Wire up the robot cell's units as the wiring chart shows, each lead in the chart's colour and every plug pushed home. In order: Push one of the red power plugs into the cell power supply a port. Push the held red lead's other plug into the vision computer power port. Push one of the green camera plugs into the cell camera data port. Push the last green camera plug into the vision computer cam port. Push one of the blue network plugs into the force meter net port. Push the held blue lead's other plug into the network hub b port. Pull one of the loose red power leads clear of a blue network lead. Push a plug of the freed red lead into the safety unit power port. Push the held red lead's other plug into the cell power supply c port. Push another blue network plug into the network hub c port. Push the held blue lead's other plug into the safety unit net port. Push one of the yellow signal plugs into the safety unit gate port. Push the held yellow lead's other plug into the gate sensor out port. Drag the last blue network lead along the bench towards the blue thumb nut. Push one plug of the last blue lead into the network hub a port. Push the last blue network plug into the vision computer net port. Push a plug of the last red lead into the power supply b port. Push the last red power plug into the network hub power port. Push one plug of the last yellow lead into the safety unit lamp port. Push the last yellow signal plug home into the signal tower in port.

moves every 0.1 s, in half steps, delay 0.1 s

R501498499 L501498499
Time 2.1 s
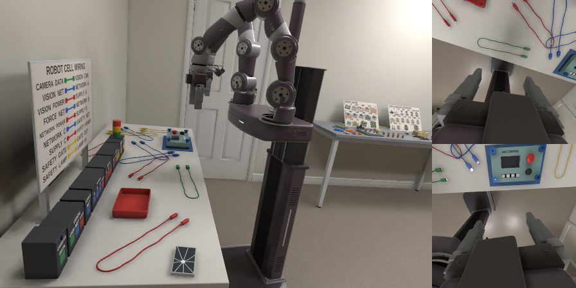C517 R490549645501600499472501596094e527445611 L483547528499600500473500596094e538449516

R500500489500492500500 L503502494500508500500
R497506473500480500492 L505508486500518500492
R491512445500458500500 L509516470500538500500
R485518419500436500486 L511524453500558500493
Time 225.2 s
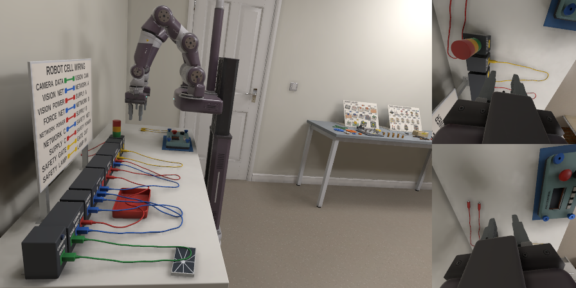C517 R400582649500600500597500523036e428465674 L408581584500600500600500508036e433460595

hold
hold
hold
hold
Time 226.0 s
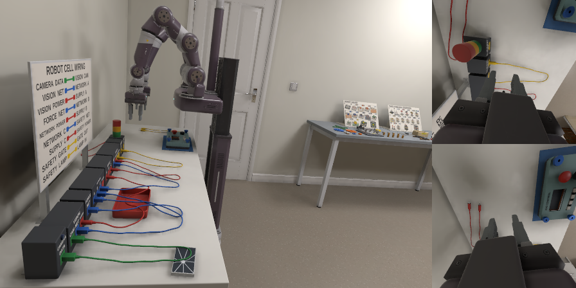C517 R398583648500600500598500521036e425468673 L406581585500600500600500506036e431461595

R436560472500522500500 L402500503500514500500
R426572468499526501500 L385498504500516500500
R425576466499528501500 L383500504499516501500
R428574466499528501500 L390502505500516503500
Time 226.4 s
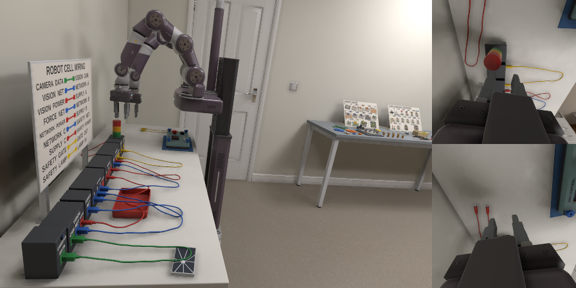C517 R384597642501600501600499504036e412484665 L384582585501600500600499496036e420468596

R434574469497524503500 L401508504500514503500
R451570479497518503500 L429526503500510503500
R468562487499512501500 L459542503500506503500
R486544492 L483552504
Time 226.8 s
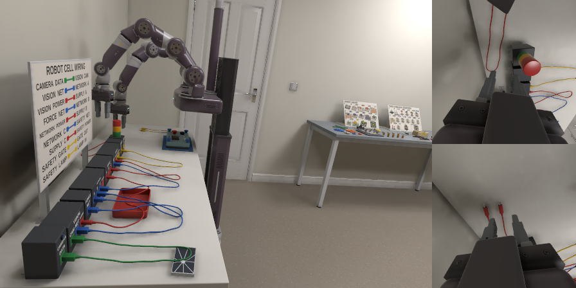C517 R372613636501600500599499488036e404502661 L366586585501600500599499487036e411479596

R499526499 L497556503
R501510501 L501544501
L504528501
L503514503
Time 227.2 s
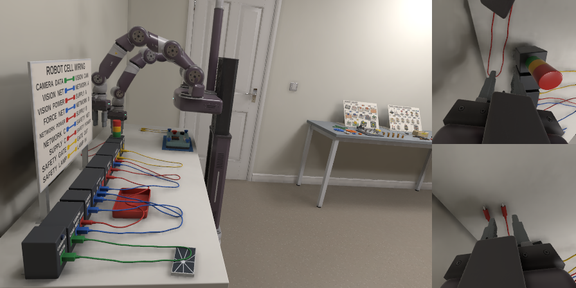C517 R371618635500600500599500487036e403505661 L364596585500600500599500486036e407485595

hold
L501498501
hold
R501500501
R503510500
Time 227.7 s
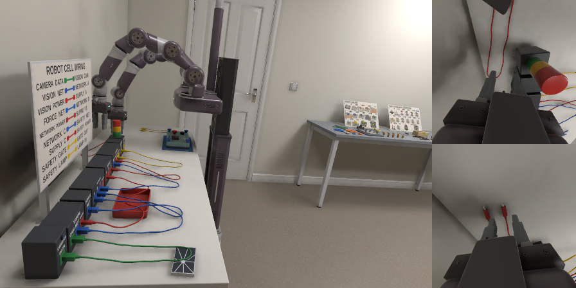C517 R370619635500600500599500487036e403505661 L364598585500600500599500486036e407486595

R504520501
R504530501
R504538501500500503500
R503534500
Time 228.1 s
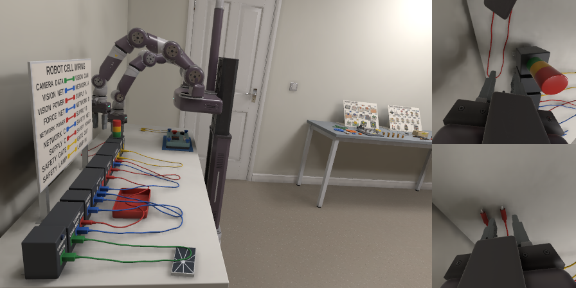C517 R371625635500600500599500487036e403511660 L364598585500600500599500486036e407486595

R503524500
R501516501
R501510501
R501506501
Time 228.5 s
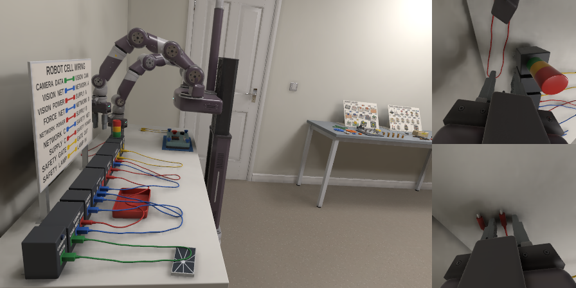C517 R371630635499600500599501487036e403515659 L364598585500600500599500486036e407486595

R501500501
hold
hold
R501498501500500500464
hold
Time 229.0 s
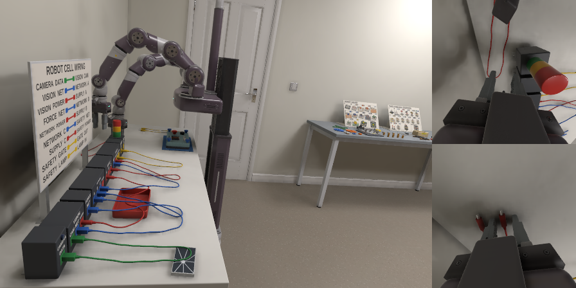C517 R371630635499600500599501487030e403515659 L364598585500600500599500486036e407486595

hold
hold
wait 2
R501484501
R504470504 L502498504
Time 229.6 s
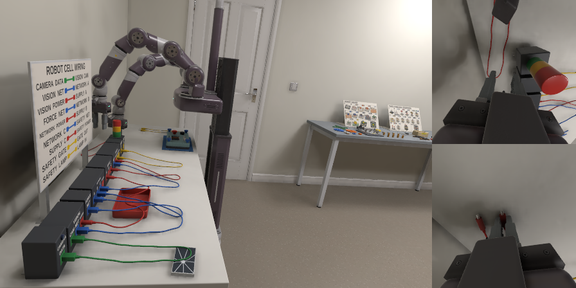C517 R371630635499600500599501487011e403514659 L364598585500600500599500486036e407486595

R518454513 L501502517
R534444525 L500506533
R557444541 L497514557
R576450553500500497500 L495522579
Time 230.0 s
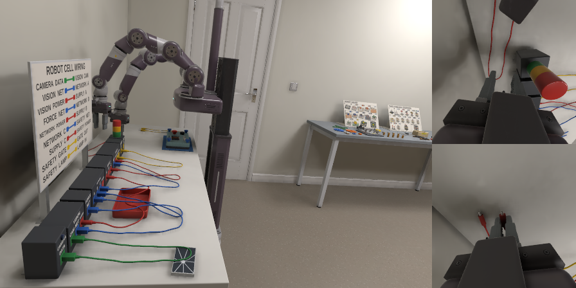C517 R376620638498600500599501487011e406500662 L364599590500600500599500486036e405487600

R583456557 L493526594
R580462557 L492528601500500500500
R563472544 L493530602
R542482528 L493530602
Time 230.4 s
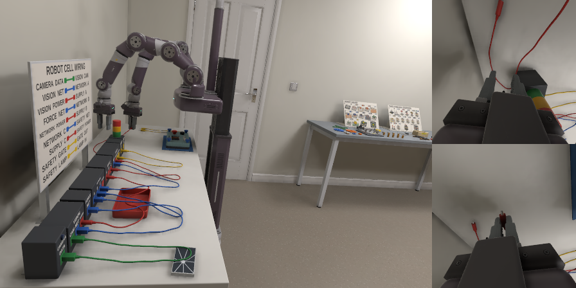C517 R392611650499600499599501487011e413487666 L362605610500600499599500486036e402493613

R522492515 L492532601
L491532595
L495534577
R501498501 L497534554
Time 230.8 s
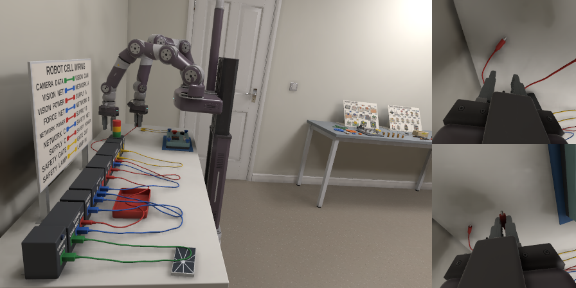C517 R396609652500600500599500487011e414486667 L360613631500600499599499486036e400501625

L500528530
L500520511
L501510501
L500502500
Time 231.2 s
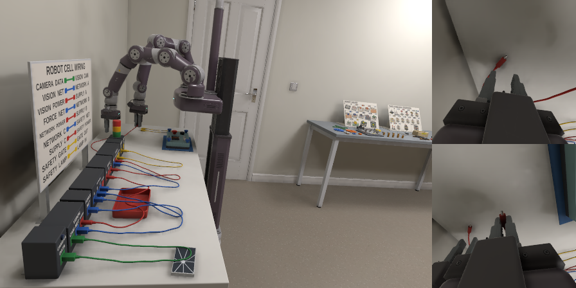C517 R396609652500600500599500487011e414486667 L359619637500600500599500486036e399505628

hold
hold
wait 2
R501498499
hold
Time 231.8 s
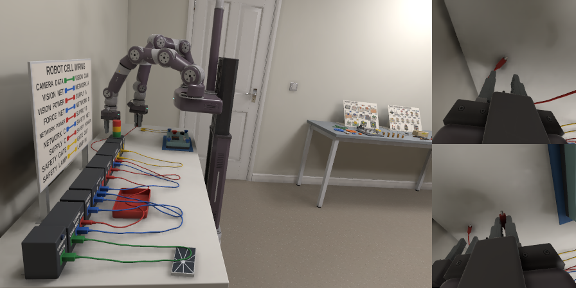C517 R396609652500600500599500487011e414486667 L359619637500600500599500486036e399505628

hold
hold
L500502503500514500500
L496506507500528500500
L492514512500544500500
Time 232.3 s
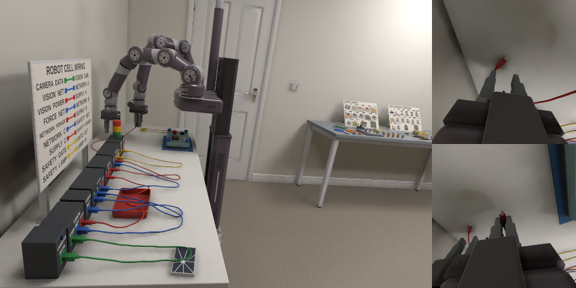C517 R396609652500600500599500487011e414486667 L359619637500600500598500479036e399507628

L491518513500554500500
L491520513500554500500
L492520512501546501500
L496522507501528501500
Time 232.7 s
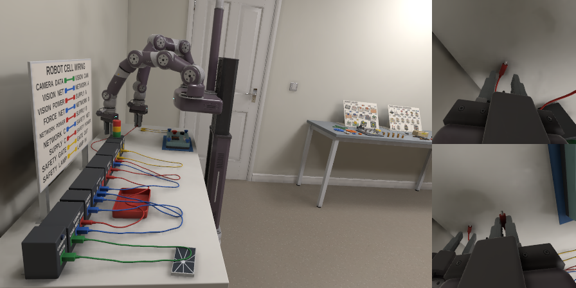C517 R396609652500600500599500487011e414486667 L356624640501600500583499445036e398513630

L500522503500512500500
L501518501
L503514500
hold
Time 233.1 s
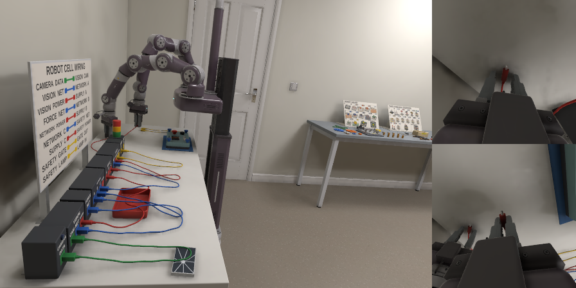C517 R396609652500600500599500487011e414486667 L356628640501600500578499437036e398517630

L503500500500498503464
hold
L501498501500500500500
hold
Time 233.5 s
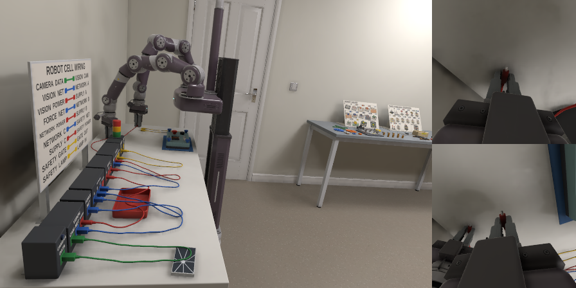C517 R396609652500600500599500487011e414486667 L356629640500600500578500438012e398517630

hold
hold
R502494510500496500500 L503488503
R502488524500492500500 L505476507500498500500
